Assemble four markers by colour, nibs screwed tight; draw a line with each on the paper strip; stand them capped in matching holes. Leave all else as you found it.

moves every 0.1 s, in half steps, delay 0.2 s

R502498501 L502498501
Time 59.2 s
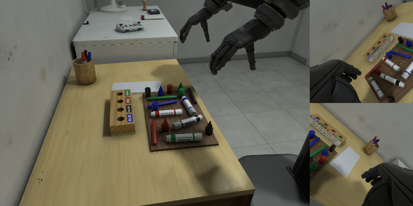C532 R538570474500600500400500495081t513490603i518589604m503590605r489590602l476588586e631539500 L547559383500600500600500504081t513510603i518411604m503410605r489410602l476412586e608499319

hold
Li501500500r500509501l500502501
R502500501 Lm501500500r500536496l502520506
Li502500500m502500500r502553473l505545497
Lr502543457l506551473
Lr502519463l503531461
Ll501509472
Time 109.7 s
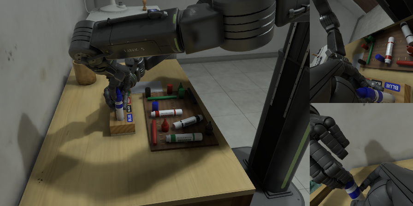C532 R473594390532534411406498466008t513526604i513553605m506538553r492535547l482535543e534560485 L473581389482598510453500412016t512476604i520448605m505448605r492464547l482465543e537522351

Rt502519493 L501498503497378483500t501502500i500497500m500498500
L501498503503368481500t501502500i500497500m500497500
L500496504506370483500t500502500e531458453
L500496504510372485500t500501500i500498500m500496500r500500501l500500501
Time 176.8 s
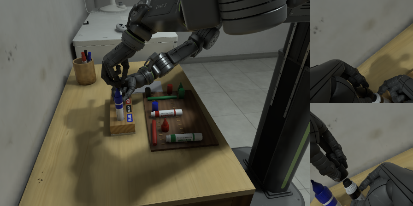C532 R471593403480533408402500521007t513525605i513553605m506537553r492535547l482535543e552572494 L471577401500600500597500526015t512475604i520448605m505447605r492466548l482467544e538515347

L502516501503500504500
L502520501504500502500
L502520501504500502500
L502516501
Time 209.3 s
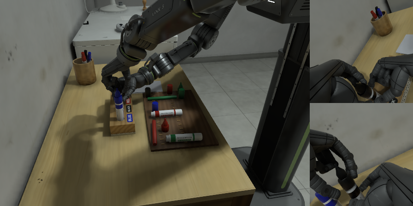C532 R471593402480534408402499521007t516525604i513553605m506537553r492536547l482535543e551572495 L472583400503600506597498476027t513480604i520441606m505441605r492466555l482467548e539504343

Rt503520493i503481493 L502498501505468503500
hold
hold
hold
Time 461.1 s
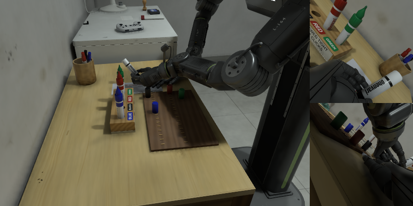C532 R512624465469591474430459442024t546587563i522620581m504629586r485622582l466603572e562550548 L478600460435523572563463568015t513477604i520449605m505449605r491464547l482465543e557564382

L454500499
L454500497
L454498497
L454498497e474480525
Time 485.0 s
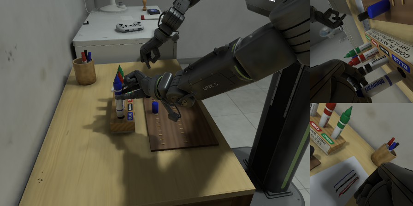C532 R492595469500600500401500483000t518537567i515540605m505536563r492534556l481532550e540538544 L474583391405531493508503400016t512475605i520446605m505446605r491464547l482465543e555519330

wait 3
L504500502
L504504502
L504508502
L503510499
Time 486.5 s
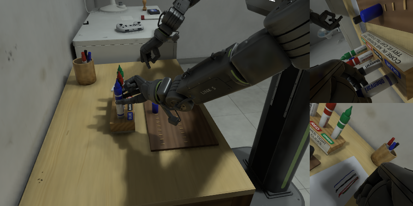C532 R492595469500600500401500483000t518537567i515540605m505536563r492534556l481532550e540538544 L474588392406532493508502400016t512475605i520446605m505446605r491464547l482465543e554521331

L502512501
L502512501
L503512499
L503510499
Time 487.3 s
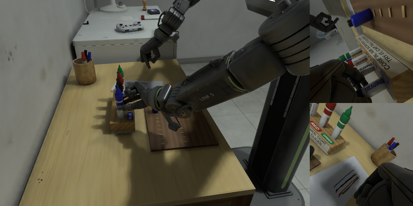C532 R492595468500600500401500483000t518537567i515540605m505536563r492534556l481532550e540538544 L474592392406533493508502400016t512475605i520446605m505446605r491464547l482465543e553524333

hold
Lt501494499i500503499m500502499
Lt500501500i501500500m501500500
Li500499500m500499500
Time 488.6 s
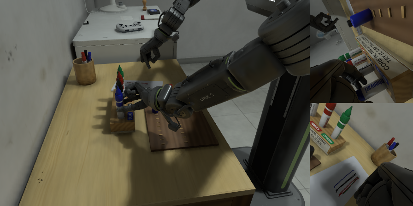C532 R492595469500600500401500483000t518537567i515540605m505536563r492534556l481532550e540538544 L474592392406533493508502400030t513482605i520439605m505439606r492466550l482467546e553524333

L509496500r500500502l500500501
L519492503l500500501
L537486508498504495500l501500501
L556480518500510487500r500500501l501500501
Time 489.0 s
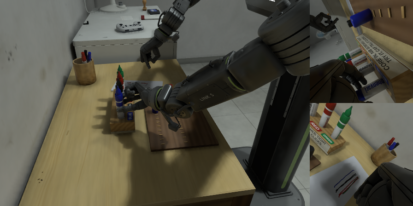C532 R492595469500600500401500483000t518537567i515540605m505536563r492534556l481532550e540538544 L474592392406533493508502400030t513482605i520439605m505439606r492466554l482468548e553524333

L569476528500522469500l500500501
L574476540499536450500e526466471
L566480547496544442500e542502474
L554486539491540444500e543532482
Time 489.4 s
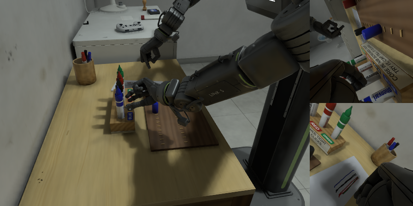C532 R492595468500600500401500483000t518537567i515540605m505536563r492534556l481532550e540538544 L482590394408539498503501400030t513482605i520439605m505439606r492466555l482468549e556521329

L543490531488534449500
L539490529487530455500
L543490542486534452500
L561492565477544443500
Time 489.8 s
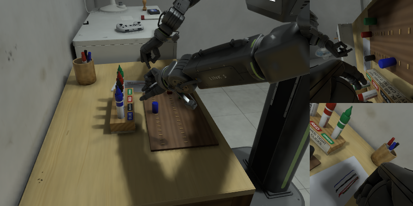C532 R492595468500600500401500483000t518537567i515540605m505536563r492534556l481532550e540538544 L492589402427567515480500402030t513482605i520439605m505439606r492466556l482468549e562522325

L579492588467556433500
L591496603457562431500e380470603
L595502605455564434500e380478625
L588510599457558444500
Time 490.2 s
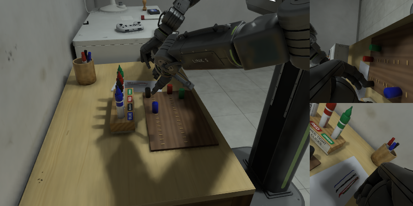C532 R492595468500600500401500483000t518537567i515540605m505536563r492534556l481532550e540538544 L502588411456587520457499410030t513482605i520439605m505439606r492466556l482468549e554520331

L574514583466546458500
L555516560478530473500
L534514535488516485500
L519510516
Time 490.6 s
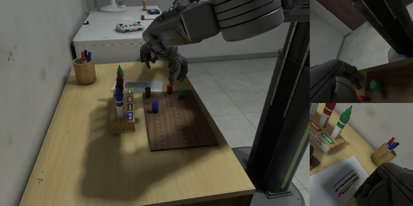C532 R492595469500600500401500483000t518537567i515540605m505536563r492534556l481532550e540538544 L518590428493600505429499430030t513482605i520439605m505439606r492466556l482468549e536518351

L509504505
hold
hold
L501514498500502500500
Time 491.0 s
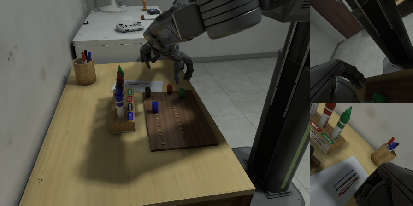C532 R492595469500600500401500483000t518537567i515540605m505536563r492534556l481532550e540538544 L522592432500600500424500435030t513482605i520439605m505439606r492466556l482468549e533520358

L502528496
L502548496
L505558496e503530515
L504554497
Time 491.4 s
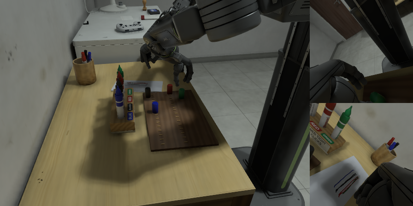C532 R492595469500600500401500483000t518537567i515540605m505536563r492534556l481532550e540538544 L522595432500600500423500436030t513482605i520439605m505439606r492466556l482468549e533521359

L504540497
L501522498501502503500
L501508498
hold
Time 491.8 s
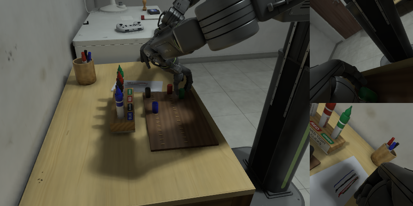C532 R492595469500600500401500483000t518537567i515540605m505536563r492534556l481532550e540538544 L522604432500600500423500436030t513482605i520439605m505439606r492466556l482468549e534526361

L503498499500500500500
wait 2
Lt500493500i500506500m501506500
hold
Lt500493500i500506500m500506500
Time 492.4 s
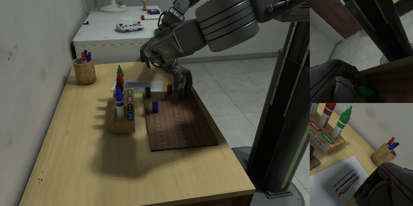C532 R492595469500600500401500483000t518537567i515540605m505536563r492534556l481532550e540538544 L522604432500600500423500436030t513482605i520440606m505439606r492466556l482468549e534527361

Lt500494500i500506500m500506500
Lt500494500i500506500m500506500
Lt500497499i499503499m500502499
Lt500492497i499502499m500503498r500500499
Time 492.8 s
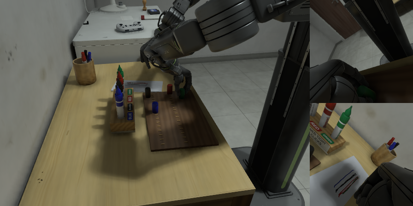C532 R492595469500600500401500483000t518537567i515540605m505536563r492534556l481532550e540538544 L522604432500600500423500436016t513475605i521447606m506447606r492466556l482468549e534527361

Lt501487495i499504498m499504497r500500497l501499498
L501494498t501488496
L500482500m500505498
L489460499500494500500t500491497i499506498r500500498l500500498
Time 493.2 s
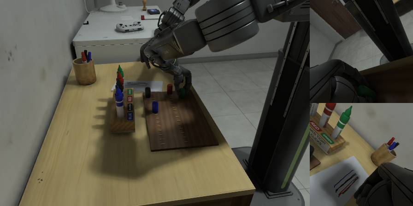C532 R492595469500600500401500483000t518537567i515540605m505536563r492534556l481532550e540538544 L522604432500600500423500436014t513474604i520447606m505447605r492466554l482467548e534527361

L470436498500484500500r500500498
L440418494500466500500e495456479
L409406494500448500500t501490498i499505499r500500498l501499498e495448479
L385404493500432500500e492444485
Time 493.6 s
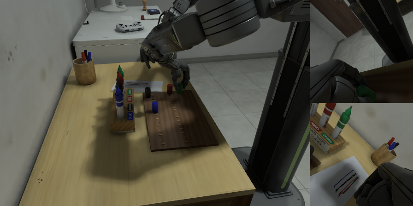C532 R492595469500600500401500483000t518537567i515540605m505536563r492534556l481532550e540538544 L519597432500600500426500432014t513474604i520448605m506447605r492466551l482467546e533524360

Re494496499 L369406492500422500500
L362410492502418501500r500500498l500500498
L359416491502416501500
L365426492502418501500
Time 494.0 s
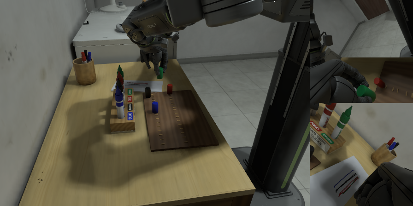C532 R492595469500600500401500483000t518537567i515540605m505536563r492534556l481532550e540538544 L502583431500600499453500412014t513474605i520447606m506447605r492466550l483466544e532515357

L376440493501424503500e485468526
L397458495499438502500r500499499l500499500e487472529
L426476496499458502500e486484531
L457490496499476502500
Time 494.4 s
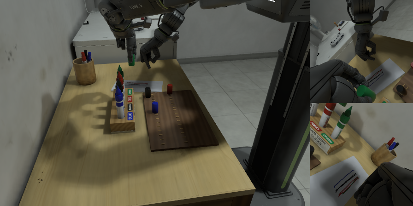C532 R492595469500600500401500483000t518537567i515540605m505536563r492534556l481532550e539538544 L477569429500600500503500400014t513474605i520447606m506447605r492466548l482466543e530508359

L481498497
Lr499499499
hold
hold
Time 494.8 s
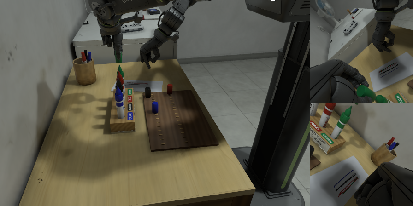C532 R492595469500600500401500483000t518537567i515540605m505536563r492534556l481532550e539538544 L469567429500600500518500402014t513474605i520447606m506447605r492465547l482465543e529506363

L502504501501500498500
L502510501500500496500
L502520501502500492500
L502528501500500491500
L502532501
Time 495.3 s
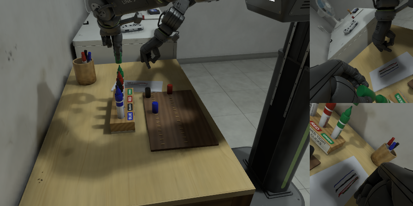C532 R492595469500600500401500483000t518537567i515540605m505536563r492534556l481532550e539538544 L469568429501600500518500402014t513474605i520447606m506447605r491464547l482465543e529507363

L503532499500500496500
L503526499
L503518499
hold
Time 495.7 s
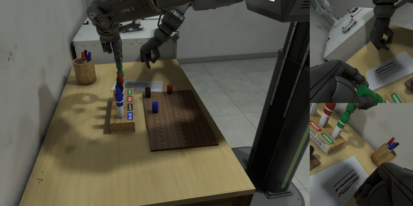C532 R492595469500600500401500483000t518537567i515540605m505536563r492534556l481532550e539538544 L469573429505600500518499402014t513474605i520447606m506447605r491464547l482465543e528511366

hold
hold
hold
Lt500495499i499503499m500502499
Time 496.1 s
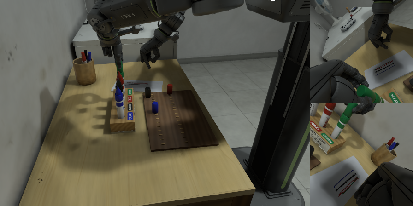C532 R492595469500600500401500483000t518537567i515540605m505536563r492534556l481532550e539538544 L469576429506600500518499402014t513474605i520447606m506447605r491464547l482465543e528513367

Lt499500500i500501500m500501500
Lt500501500i500499500m500499500
Lt500501500i500498500m500498500
Lt500502500i500497500m500497500
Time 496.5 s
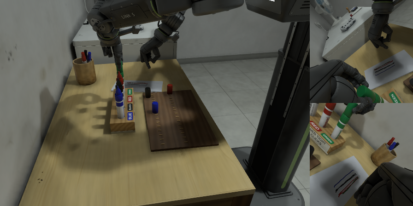C532 R492595469500600500401500483000t518537567i515540605m505536563r492534556l481532550e539538544 L469576429506600500518499402016t513476605i520447606m506447605r491464547l482465543e528513367

Lt500502500i500497500m500497500
Lt500506500i500493500m500494500r500500502l500500502
Li500495500r500501503l500501503
Lm500497500r500502506l500502505
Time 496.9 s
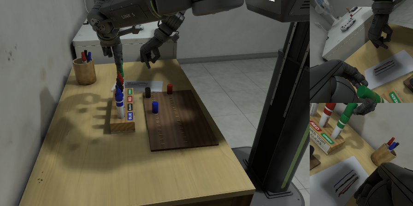C532 R492595469500600500401500483000t518537567i515540605m505536563r492534556l481532550e539538544 L469576429506600500518499402022t512478605i520444606m506443605r491464547l482465543e528513367

hold
Lr500500503l500500502
Lr500500502l501500501
Ll501500501
